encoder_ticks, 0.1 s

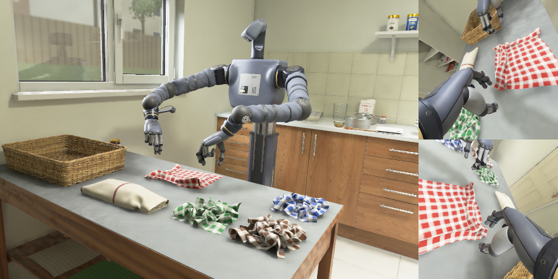R joints 69 33 -78 65 92 -49 -29, 664 -156 119, 0 0 -100, 60 80 0, 46, tips 15 16 124, 23 77 125, 7 77 125, -10 41 66, -21 39 60. L joints 63 28 -63 61 85 -59 -39, 663 141 119, 0 0 -100, -50 87 0, 46, tips 15 -16 125, 24 -77 126, 6 -77 125, -10 -40 66, -21 -39 59. Torso joints 756. Base. Camera 1664 813 463, -81 -55 -21, -57 82 4
2836,2427,1158,2788,3089,1489,1713,46,15,16,124,23,77,125,7,77,125,-10,41,66,-21,39,60,2760,2369,1334,2745,3014,1375,1604,46,15,-16,125,24,-77,126,6,-77,125,-10,-40,66,-21,-39,59,756,0,0,2048

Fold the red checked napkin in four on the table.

2831,2486,1147,2896,3047,1504,1808,46,15,17,124,23,77,125,7,77,125,-10,41,66,-21,39,60,2741,2414,1319,2872,2955,1398,1744,46,15,-16,125,24,-78,126,6,-76,126,-10,-40,65,-21,-39,59,756,0,0,2048
